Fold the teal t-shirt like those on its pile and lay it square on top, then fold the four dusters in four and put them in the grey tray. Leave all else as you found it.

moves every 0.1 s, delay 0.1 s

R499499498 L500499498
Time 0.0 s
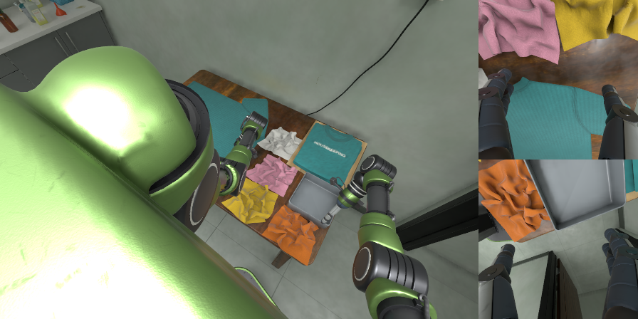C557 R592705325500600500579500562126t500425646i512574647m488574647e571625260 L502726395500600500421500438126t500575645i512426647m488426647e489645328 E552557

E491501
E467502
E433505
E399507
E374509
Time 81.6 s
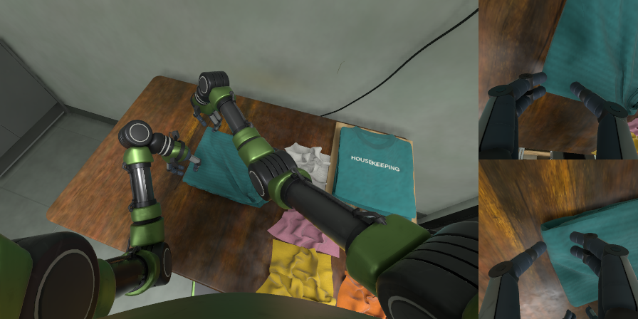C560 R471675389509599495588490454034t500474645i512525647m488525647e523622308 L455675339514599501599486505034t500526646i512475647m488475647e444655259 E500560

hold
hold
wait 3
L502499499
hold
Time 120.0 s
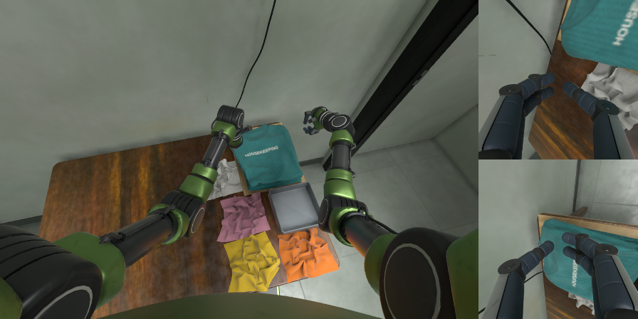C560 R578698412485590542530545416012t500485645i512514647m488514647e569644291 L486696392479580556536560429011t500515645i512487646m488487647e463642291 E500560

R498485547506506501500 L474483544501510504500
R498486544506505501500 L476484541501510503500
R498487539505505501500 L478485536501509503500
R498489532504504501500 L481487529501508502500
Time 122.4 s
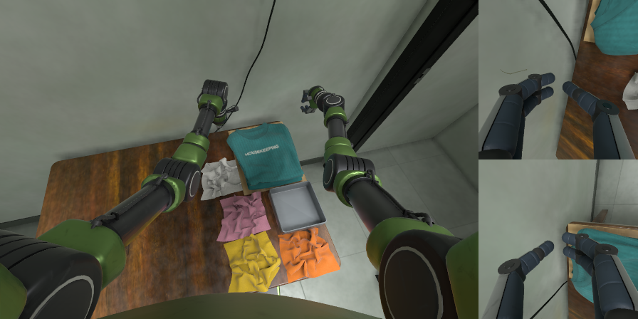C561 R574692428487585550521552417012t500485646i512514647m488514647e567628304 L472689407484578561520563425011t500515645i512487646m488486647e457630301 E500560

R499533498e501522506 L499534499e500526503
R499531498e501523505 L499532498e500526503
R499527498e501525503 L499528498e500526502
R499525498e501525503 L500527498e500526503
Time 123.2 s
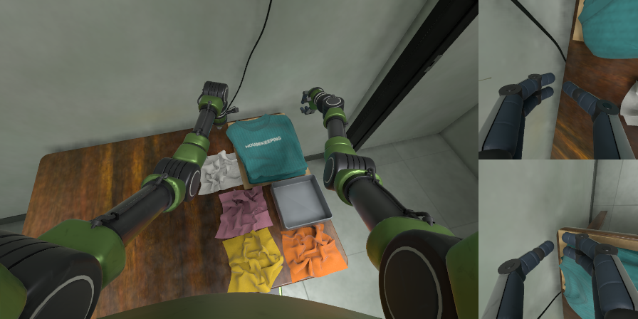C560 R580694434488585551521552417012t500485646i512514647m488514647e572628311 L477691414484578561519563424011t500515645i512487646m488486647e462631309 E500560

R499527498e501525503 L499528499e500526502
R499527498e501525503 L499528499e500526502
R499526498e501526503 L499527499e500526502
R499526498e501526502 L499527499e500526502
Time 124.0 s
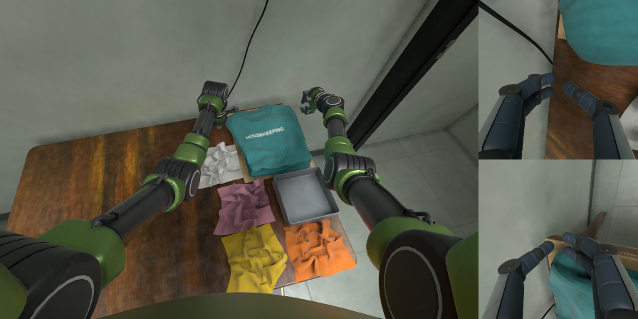C560 R581694436488585551521552417012t500485646i512514647m488514647e573628313 L478690416484578561519563425011t500515645i512487646m488486647e463630311 E500560

R499518498e500527499 L500519499e500524502
R499510498e500519500 L499512499e500516502
L499505499
hold
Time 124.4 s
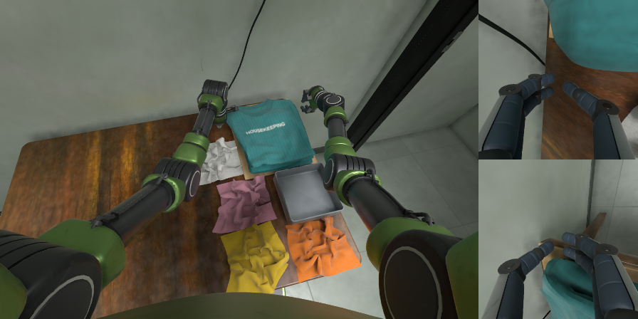C561 R576692436487585550522552418012t500485646i512514647m488514647e570628311 L474688413483578560520563425011t500515645i512487646m488486647e460630308 E500560

hold
hold
R498501498 L501501500
R496503500 L503503501500499500500
R494506501 L506506502500498500500
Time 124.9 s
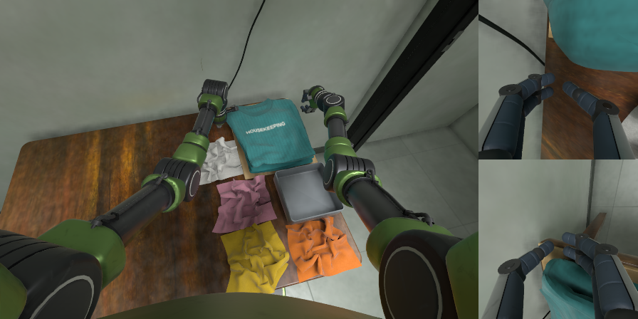C561 R576691436487585550522552418012t500485646i512514647m488514647e570627312 L474688414483578560521563425011t500515645i512487646m488486647e461629309 E500560

R492507502 L509508502500497500500
R490506501 L511507503
R489504499 L513505503501498500500
R488502497 L513503503
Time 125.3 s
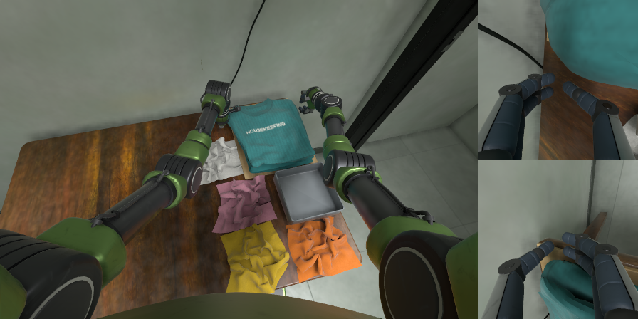C561 R574693437487585550522552418012t500485646i512514647m488514647e570625314 L476690415482578560522563425011t500515645i512487646m488486647e462627310 E500560

R488499496 L514500502
R487498495 L514499502
R487496495 L515499502
R486495495 L515498502
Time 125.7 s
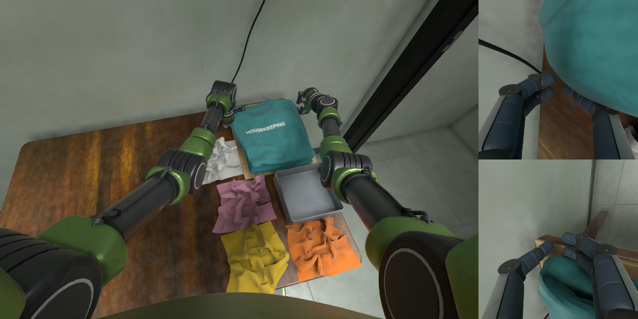C561 R571694436487585550522552418012t500485646i512514647m488514647e568627313 L481691416481577560523563426011t500515645i512487646m488486647e464625312 E500560

R486493496 L515497502
R486493495 L515497502
R486491495 L515496502
R488491496 L513496501
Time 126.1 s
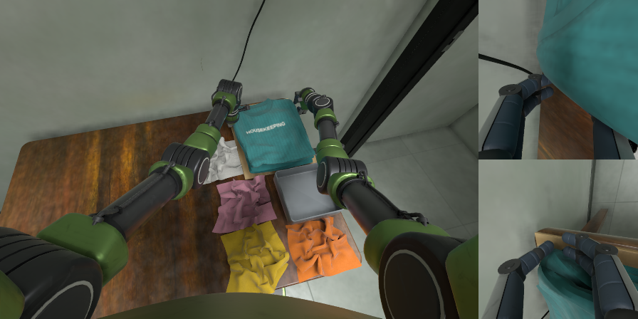C561 R567693435487585550522552417012t500485646i512514647m488514647e566629310 L486691417481577560523563426011t500515645i512487646m488486647e467621314 E500560

R490492496 L510496501
R493494497 L506497500
hold
Lt500500501
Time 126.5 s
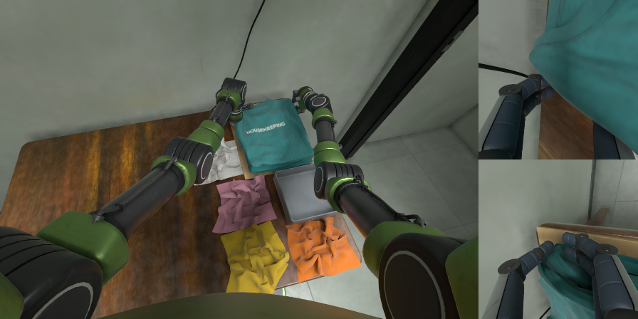C561 R564691435488585551522552418013t500485646i512514647m488516647e564632308 L489690418480578560523563426011t500515645i512487646m488486647e469618316 E500560

Rm500497499
hold
R494499498
R495499498m500497499 L502498499
R500499499m500496499 L497499498t500501500
R506500500 L491499496
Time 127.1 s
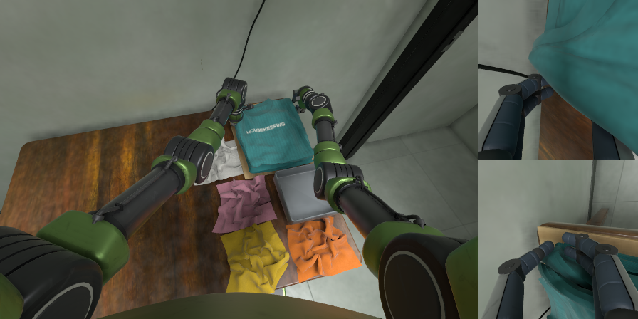C561 R564691435487585551522552418012t500485646i512514647m488515647e564632308 L489690418481578560523563426011t500514646i512486646m488486647e469618316 E500560

R514500501500500501500 L482500493
R522499501 L474500490500500499500t500501500
R524498500m500501500 L470500488
R522497498 L470499487
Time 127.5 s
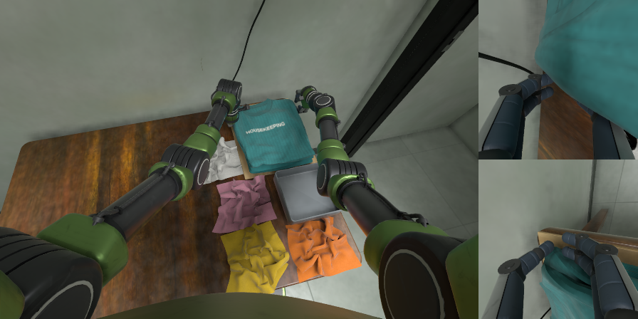C561 R570691436486585551522552418011t500485646i512514647m488512646e567629310 L483690416482578560523563426012t500516646i512487646m488486647e465624312 E500560

R519493496500499500500 L472497486500499500500
R516489494499498500500 L476494486t500499500
R514484492498498499500 L479488485501497500500
R513479489497497499500 L481482484501495500500
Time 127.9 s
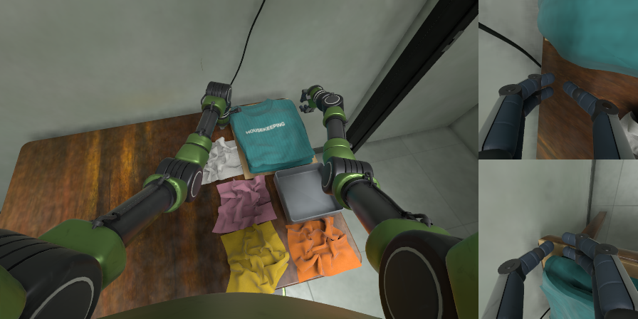C561 R575690435486585550523552418012t500485646i512514647m488513646e569629310 L476689412481578560524563426012t500515646i512487646m488486647e462629308 E500560

R512474487496497499500 L483476482501493501500
R511470485496496499500 L486471480501492501500
R509467484495495499500 L489468480501491501500
R508466484495495499500 L492467481501491500500
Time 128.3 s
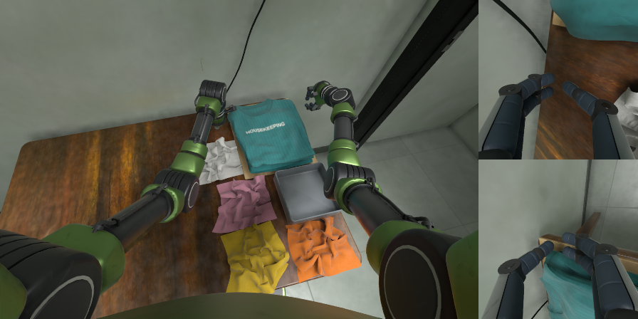C561 R579682431485587546527549417012t500485646i512514647m488513646e571631307 L471682407477577559528564428011t500515646i512487646m488486647e459635303 E500560

R505469485496496498500 L495470484501492500500
R504475487496497499500 L497475487500494500500
R502484491498498499500 L498484491500496501500
R501491495
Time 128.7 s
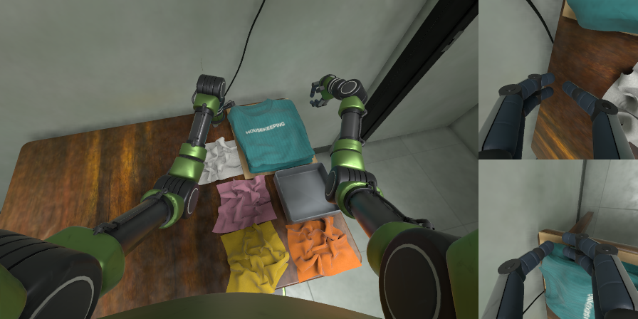C561 R581673427484590541531544416012t500485646i512514647m488513646e572633305 L469672402472576558534564432011t500515646i512487646m488486647e459637299 E500560

hold
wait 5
R499499500
hold
hold
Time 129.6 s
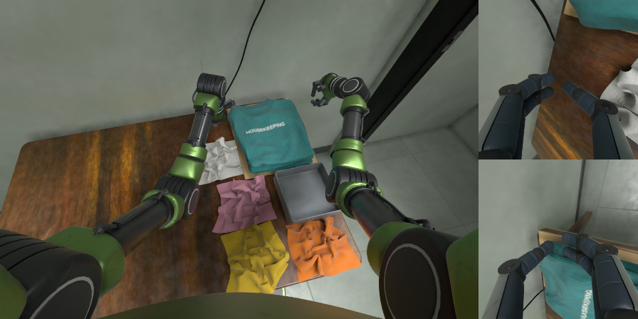C561 R581672426484590541532544416012t500485646i512514647m488513646e572633305 L469672401471576558534565432011t500515646i512487646m488486647e459637299 E500560

hold
R499500499
R499504501501501500500 L500503502500501499500
R498510504 L500508505500503499500
R497517507502503501500 L501514509500504500500
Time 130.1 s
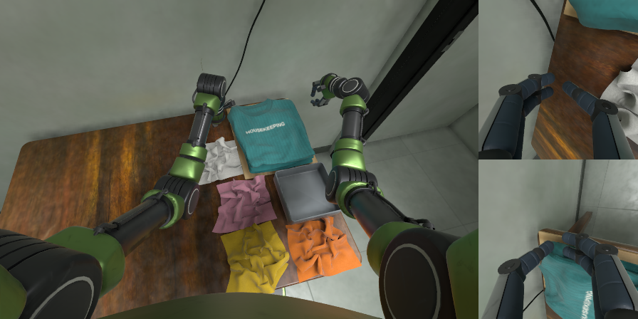C561 R581673427485590541531544416012t500485646i512514647m488513646e572633305 L469672402471576558534565432011t500515646i512487646m488486647e459637299 E500560

R496522511504504501500 L502519512500506500500
R495527512505504502500 L504523515501507500500
R494529513505505501500 L506524516501508500500
R493529512505505501500 L507524516501507500500
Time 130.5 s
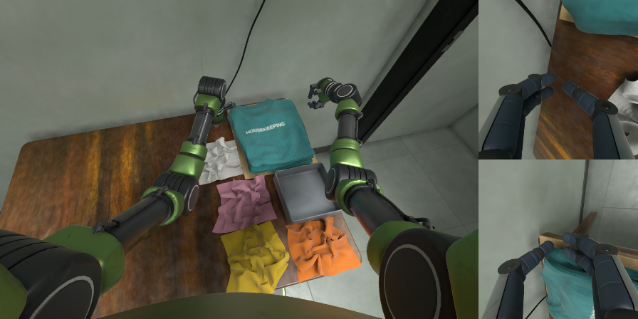C561 R580681431485588546527548417012t500485646i512514647m488513646e572631307 L470680407475576560529565430011t500515646i512487646m488486647e459635302 E500560

R493527511504504501500 L509523515501507500500
R493523510503504501500 L510520513501506500500
R493519508502503501500 L512517511501505500500
R492514506502502500500 L513513509502504500500
